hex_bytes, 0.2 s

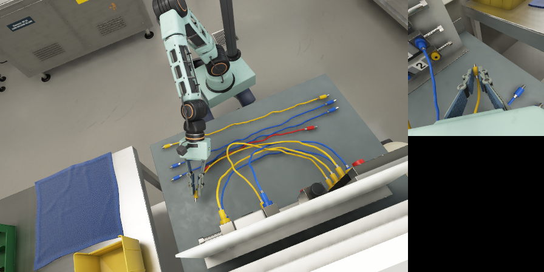R -192 858 224, -11 64 -76, -99 0 15, 13. Camera 934, -17 88 44, 98 19 0

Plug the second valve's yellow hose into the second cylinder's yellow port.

84676D84694A7FF6DAFFF
